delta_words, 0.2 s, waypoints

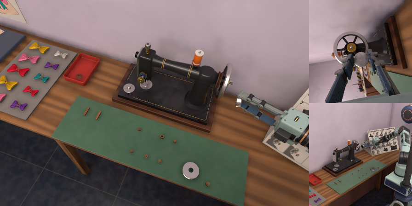R 332 574 391, -68 21 70, 27 96 -2, 39. Base. Camera 750, 5 84 54, 100 -6 0

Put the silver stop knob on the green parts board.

R left 11 down 13 near 40 tipaway 1 ccw 6 tipright 16 close 39 B500500500
